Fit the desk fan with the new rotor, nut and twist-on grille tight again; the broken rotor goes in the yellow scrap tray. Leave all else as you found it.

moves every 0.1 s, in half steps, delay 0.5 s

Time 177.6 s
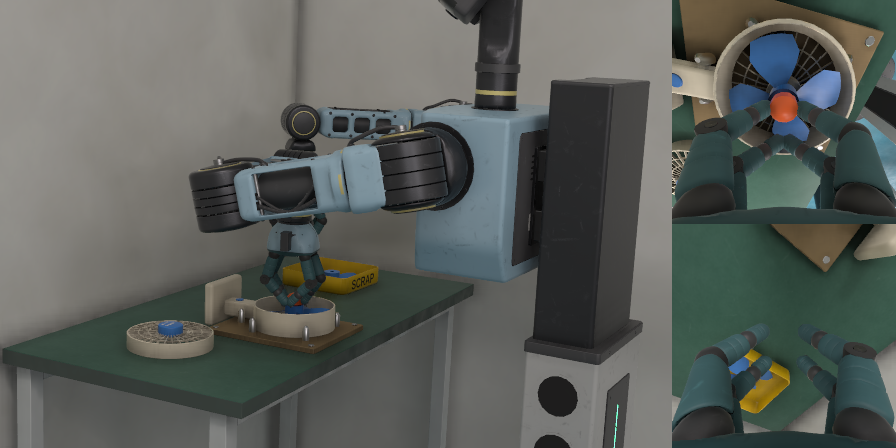C510 R486601769500600500401500488026t519479631i519521631m481521631r481479631e562548777 L485617712500600500591500458019t518517630i519482630m481494626r481505626e464561639

L505498524502662499500i500526488
L511498522500662500500t501484494m500512494r500488494
L516498519500662500500
L521498515501660502500i500525489e511488524
L524498512503660501500t500484494i500524489m500511494r500489494e509490518
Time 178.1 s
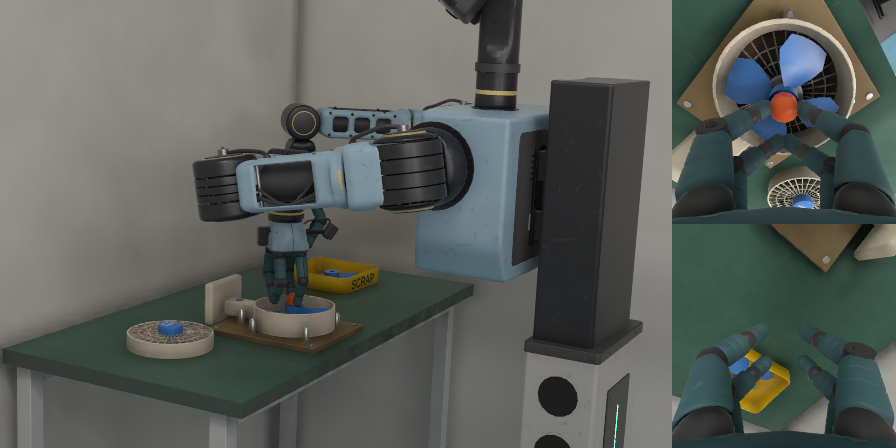C510 R486601769500600500401500488026t519479631i519521631m481521631r481479631e562548777 L483617716500600500511500401019t518517630i519483630m481495626r481505626e465558642

L526498507502660499500t500485494i500523490m500511495e507490512
L529498502500662500500m500510495r500490495e506492510
L528498495500662500500i500522490e504490509
L526498490500662500500t500485495i500522491
L524498484500660500500m500509495r500491495
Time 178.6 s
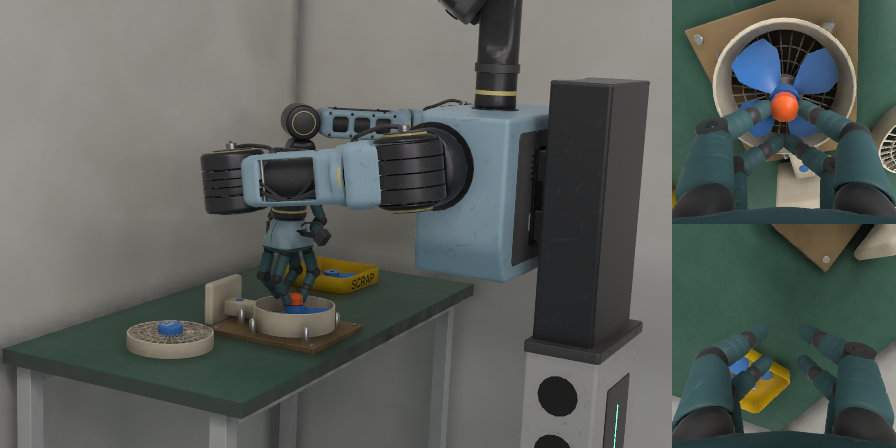C510 R486601769500600500401500488026t519479631i519521631m481521631r481479631e562548777 L485617720500600500418500443019t519518630i519483630m481494627r481506627e467556646

L521498481502660499500t499486495i500521491
L517498476502660499500
L511498474502658499500t500487495i500520492m500508496r500492496e490490485
L508498476501642502500m500507496
L503500480501618502500i501519493m500507497r500493497
